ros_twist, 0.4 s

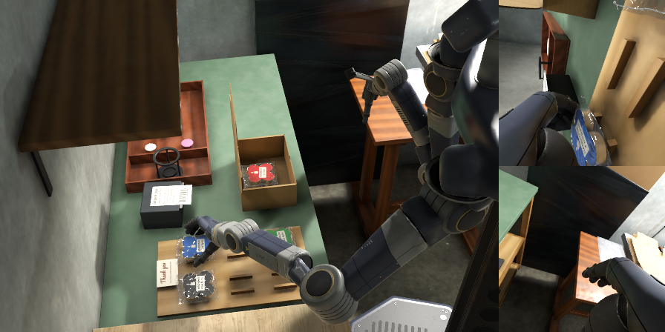R 279 -398 163, 17 0 -99, 7 -100 2, 96, tips 15 -12 123, 21 106 124, 4 106 125, -13 107 122, -28 104 102. L 667 128 39, 62 20 -76, -30 95 0, 85, tips 15 4 124, 21 -96 125, 4 -98 125, -13 -91 122, -28 -93 108. Base. Camera 253 1030 1250, 20 -70 -69, -97 -23 -4

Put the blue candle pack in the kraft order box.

right_twist: {linear: {x: 0.000, y: 0.000, z: 0.000}, angular: {x: 0.00, y: 0.00, z: 0.00}}
right_gripper: {position: 0.096}
right_thumb: {thumb_x: 0.000, thumb_y: 0.000, thumb_z: 0.000}
right_index: {index_x: 0.000, index_y: 0.000, index_z: 0.000}
right_middle: {middle_x: 0.000, middle_y: 0.000, middle_z: 0.000}
right_ring: {ring_x: 0.000, ring_y: 0.000, ring_z: 0.000}
right_little: {little_x: 0.000, little_y: 0.000, little_z: 0.000}
left_twist: {linear: {x: -0.068, y: -0.008, z: 0.106}, angular: {x: 0.00, y: 0.00, z: 0.00}}
left_gripper: {position: 0.071}
left_thumb: {thumb_x: 0.000, thumb_y: 0.000, thumb_z: 0.000}
left_index: {index_x: 0.000, index_y: 0.000, index_z: 0.000}
left_middle: {middle_x: 0.000, middle_y: 0.000, middle_z: 0.000}
left_ring: {ring_x: 0.000, ring_y: 0.000, ring_z: 0.000}
left_little: {little_x: 0.000, little_y: 0.000, little_z: 0.000}
cmd_vel: {linear: {x: 0.000, y: 0.000}, angular: {z: 0.000}}
